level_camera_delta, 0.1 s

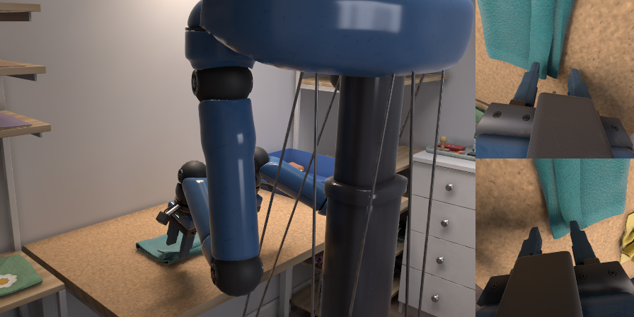R 4 559 1342, -22 95 22, -66 -32 68, 45. L -151 559 1193, -22 95 23, 66 32 -68, 46. Base. Camera 615, 0 26 97, 100 -1 0

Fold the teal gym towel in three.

R499489500497500496500 L500488501496500497500 B500500500
